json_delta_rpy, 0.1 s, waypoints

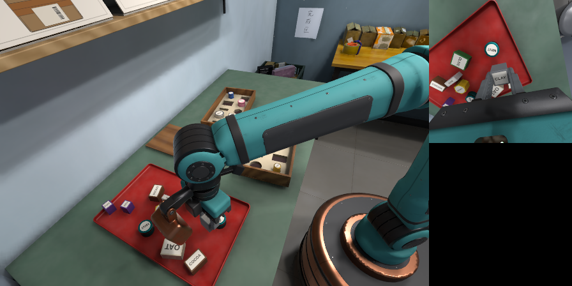R 676 238 103, 0 0 -100, -82 57 0, 32. Base. Camera 574 490 584, 20 -72 -66, -98 -20 -7

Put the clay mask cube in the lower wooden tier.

{"arm": {"position": {"x": 8.3, "y": -37.7, "z": 16.4}, "rotation": {"roll": 0.0, "pitch": 0.0, "yaw": -1.1}, "grip": 0.00}}
